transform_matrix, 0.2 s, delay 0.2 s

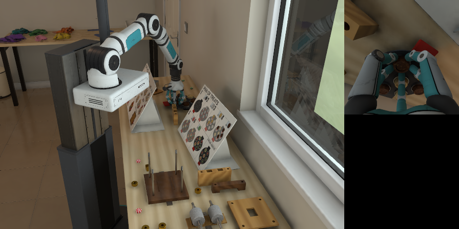R 116 628 893, 0 0 -100, -29 96 0, 39, tips 0 -27 147, 26 -8 147, 16 22 147, -16 23 147, -26 -9 147. Base. Camera 917 -1094 1773, -39 80 -46, 90 43 0
matrix: -0.957 -0.291 -0.001 0.116 -0.291 0.957 0.002 0.628 0.000 0.002 -1.000 0.893; gripper: 0.039; thumb: 0.000 -0.027 0.147; index: 0.026 -0.008 0.147; middle: 0.016 0.022 0.147; ring: -0.016 0.023 0.147; little: -0.026 -0.009 0.147
base: 0.000 0.000 0.000

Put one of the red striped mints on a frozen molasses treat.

matrix: -0.957 -0.291 -0.002 0.116 -0.291 0.957 0.002 0.628 0.001 0.003 -1.000 0.894; gripper: 0.047; thumb: 0.000 -0.031 0.147; index: 0.030 -0.010 0.147; middle: 0.018 0.025 0.147; ring: -0.018 0.026 0.147; little: -0.030 -0.009 0.147
